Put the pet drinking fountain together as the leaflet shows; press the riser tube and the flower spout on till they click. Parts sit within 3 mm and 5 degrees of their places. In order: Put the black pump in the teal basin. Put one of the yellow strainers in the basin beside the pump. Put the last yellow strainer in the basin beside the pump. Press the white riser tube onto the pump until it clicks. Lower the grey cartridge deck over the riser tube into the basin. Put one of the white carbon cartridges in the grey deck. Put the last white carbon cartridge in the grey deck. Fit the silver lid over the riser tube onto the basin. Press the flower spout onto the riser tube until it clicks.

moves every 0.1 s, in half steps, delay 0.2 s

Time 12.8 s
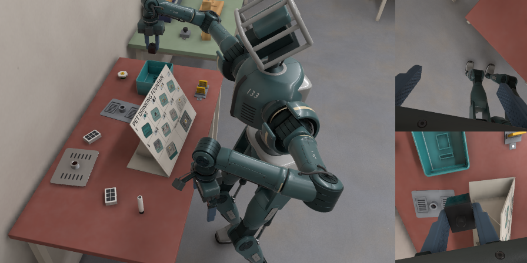C544 R455742634501600499599499485033e521719651 L511737415501600500468500595110e581693395

R492580592502502500500
R493606564502502500500
R496618536
R497624516502502502500
R498618506502504502500
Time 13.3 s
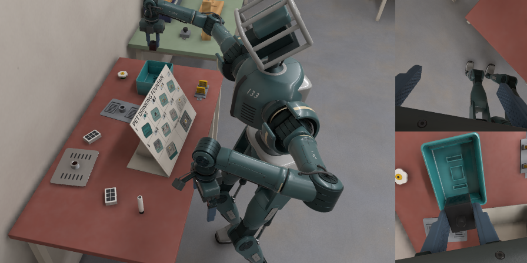C544 R453763660501600499599499484033e526723652 L511737415501600500468500595110e581693395

R500596504e500486502
R498566504e496482500
R498534502e494488500
hold
R500500500
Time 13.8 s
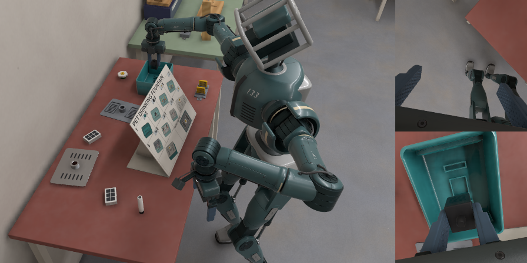C544 R453788662500600500598500483033e526721653 L511737415501600500468500595110e581693395

hold
R500502500
R500514502
R500530504502502498500
R500548506502504498500e480484497
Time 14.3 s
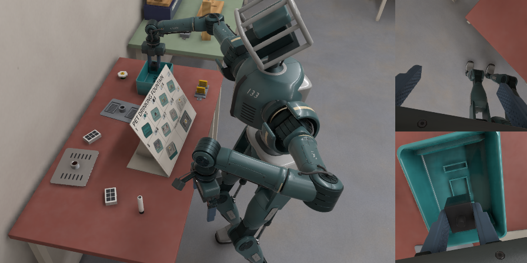C544 R453789662500600500598500482033e526721652 L511737415501600500468500595110e581693395

R498558506e474482495
R498560504e470488495
R498558500e470492491
R498546500
R500530500
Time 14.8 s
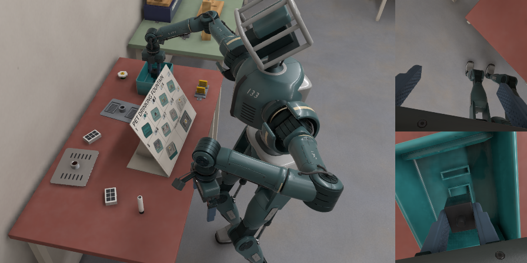C544 R453804663501600500598499481033e519717650 L511737415501600500468500595110e581693395

R500516500
hold
hold
hold
R502500500
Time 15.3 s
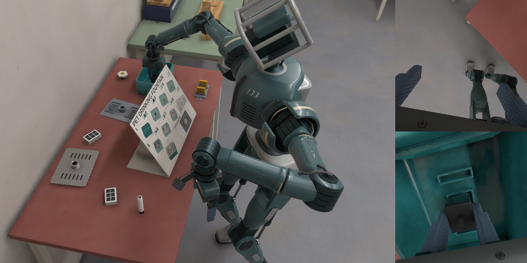C544 R453810663501600500598499481033e516717649 L511737415501600500468500595110e581693395

R504502498500502502500
R504506498
R500508498
R500510500
R500510500
R500510500
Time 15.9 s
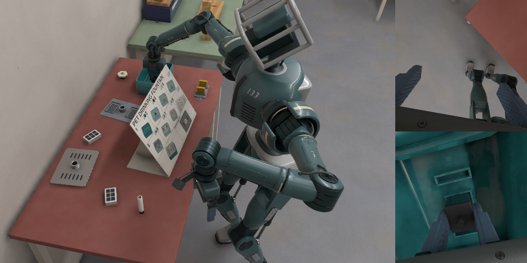C544 R453811663500600500598500480033e516717649 L511737415501600500468500595110e581693395

R500510500
R500510500
R500508500
hold
hold
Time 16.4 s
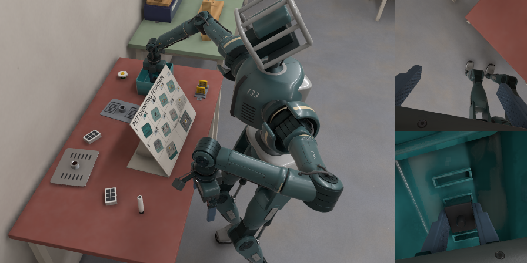C544 R453814663501600500598500480033e514717649 L511737415501600500468500595110e581693395

R500502500500500500516
R500500500
R500498500
hold
hold
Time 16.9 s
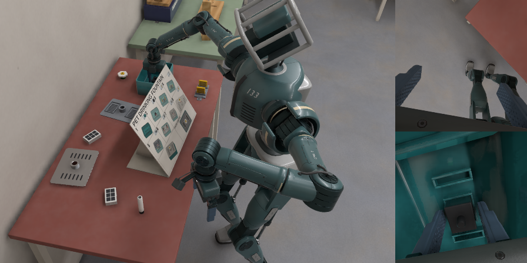C544 R453814663501600500598499480049e514717649 L511737415501600500468500595110e581693395

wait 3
R500476500
R502446500
R504416500
R512404499498500500519
R547420488e577502521
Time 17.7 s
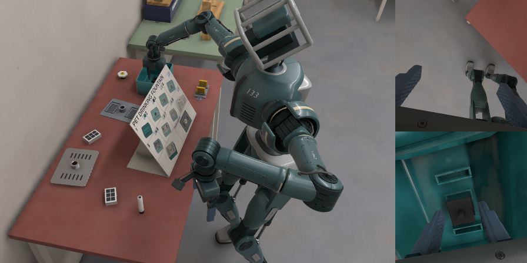C544 R453808662500600501598500480049e518717650 L510737415501600500468500595110e581693395

R583446475500498498500e601508518
R605468470
R610484465
R612494465500500498500
R614496465e613504485
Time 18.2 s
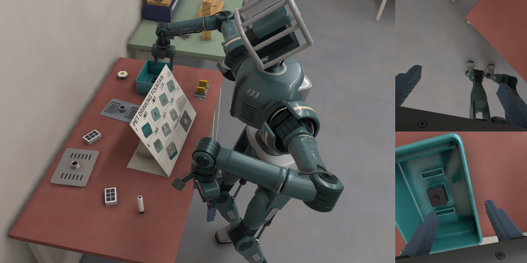C544 R471789657500600500598500481068e548719655 L511737415501600500468500595110e581693395

R612500465
R610508465500498498500
R606522466e598492464
R593536470e580484465
R561544481e535470483
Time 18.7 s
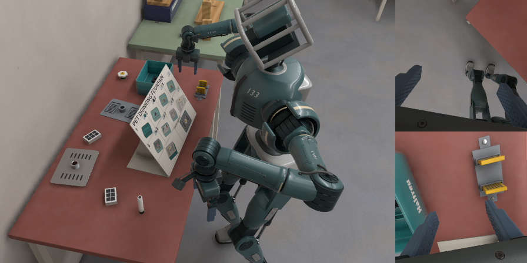C544 R498789649500600501598500481068e572718650 L511737415501600500468500595110e581692394

R530542491e500466500
R510526496
hold
hold
hold
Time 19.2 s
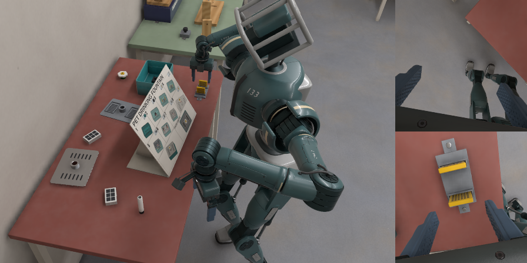C544 R513798644501600500598499482068e582713646 L510737415501600500468500595110e581692394

R498518500e484492507
R496536500e469480515
R496550500e453476520
R498556500500502500487e455490518
R500548500e467504513
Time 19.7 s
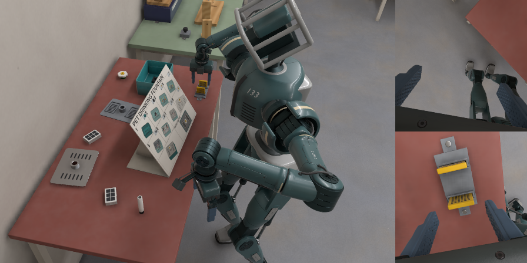C544 R513804644501600500598499482068e575710649 L511737415501600500468500595110e581693395

R500534500e482510507
R500518500e490508504
Re500506500
hold
hold
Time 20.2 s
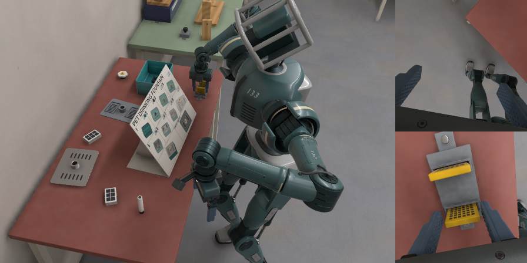C544 R512813644501600500598499481055e570711651 L511737415501600500468500595110e581693395

hold
hold
R500500500500500500484
hold
hold
hold
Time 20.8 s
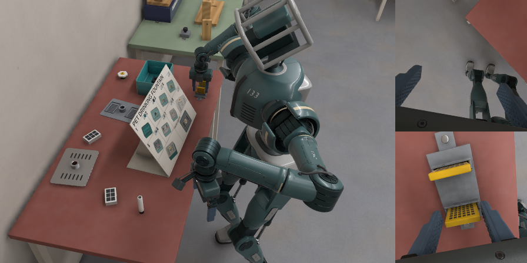C544 R513813644501600500598499481049e571711651 L511737415501600500468500595110e581693395

hold
hold
R500500500500500500495
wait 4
R498474500
R490446500
R466426503e506486496
R440418507e482494505
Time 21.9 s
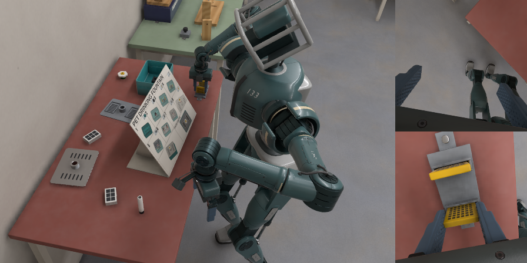C544 R512811644501600500598499481043e572710651 L511737415501600500468500595110e581693395

R418420509e457502514
R405428510e437506519
R393442512e419514521
R387460513e407516518
R383478513e395516512
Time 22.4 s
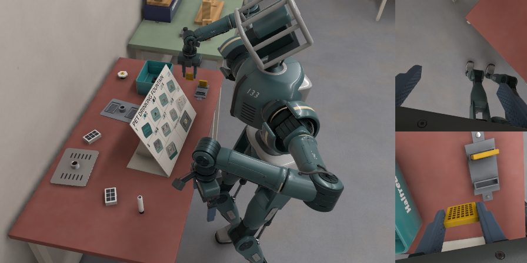C544 R492789646501600500598499481043e560709654 L511737415501600500468500595110e581692394

R383490513500502502500e394518506
R387502511
R391510513500500502500
R415516510
R440512507
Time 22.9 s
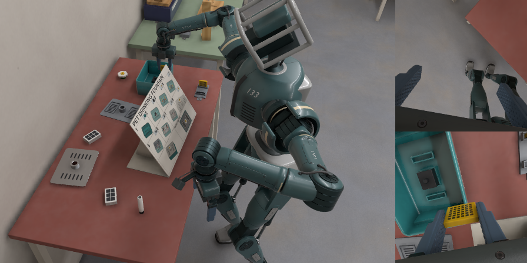C544 R464785649501600500598499480043e537713655 L511737415500600500468500595110e581692394

R470506505
R492502502
hold
hold
hold
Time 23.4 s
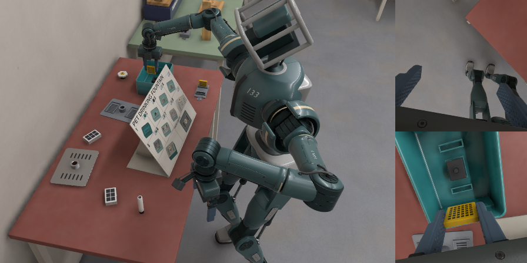C544 R450787651501600500598500480043e523714652 L511737415501600500468500595110e581692394

hold
hold
R502502502
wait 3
R500514498
R500534498
R498552498
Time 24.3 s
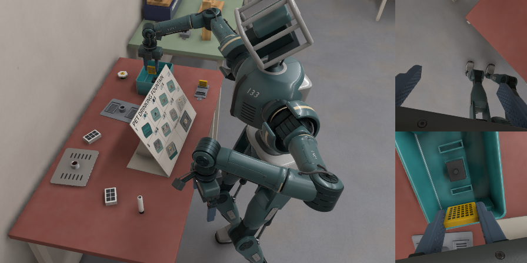C544 R450788651501600500598499480043e523714652 L511737415501600500468500595110e581692394

R498560498
R500562500
R500558500
R500548500
R498534500
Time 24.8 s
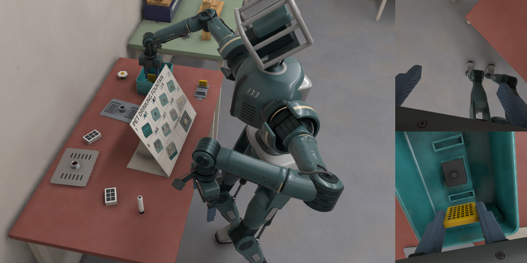C544 R450801651501600500598499480043e519715650 L511737415501600500468500595110e581692394

R500518500
hold
hold
hold
hold
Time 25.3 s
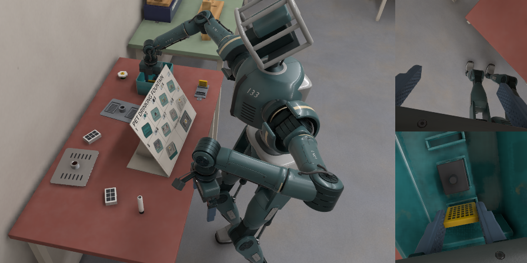C544 R450809651501600500598499480043e516717649 L511737415501600500468500595110e581692394

hold
R498498500
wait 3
R502502500
R502504500
R504506500
R502508500
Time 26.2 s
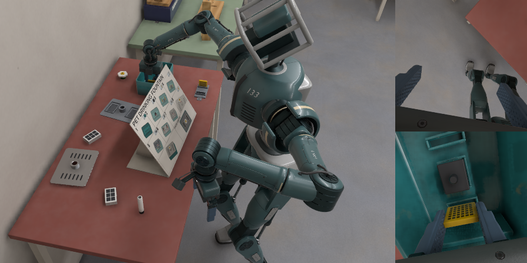C544 R450809651501600500598499480043e516717649 L511737415501600500468500595110e581692394

R500510500
R500512500
R500512500
R500512500
R500512500
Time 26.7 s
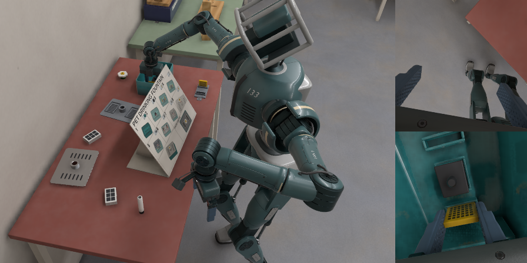C544 R451812651501600500598499480043e515717649 L511737415501600500468500595110e581692394

R500508500502500500500
hold
hold
R500502500498500498516
R500500500
